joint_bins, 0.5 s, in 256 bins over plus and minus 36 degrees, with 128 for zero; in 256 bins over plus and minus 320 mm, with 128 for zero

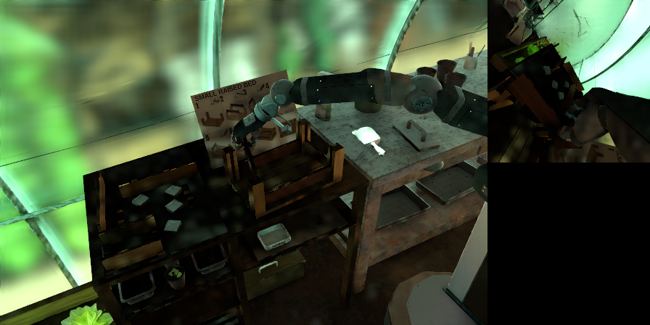R joints 39 61 37 40 -34, 677 -511 222, -8 -36 -93, 97 -22 0, 7, tips 15 36 124, 24 58 125, 7 58 125. Torso joints 679. Base. Camera 1007 400 908, -26 -74 -62, -91 39 -10

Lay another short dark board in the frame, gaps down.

123 124 147 92 80 0 128 128 128 128 128 128 128 128 128 128 128 128 128
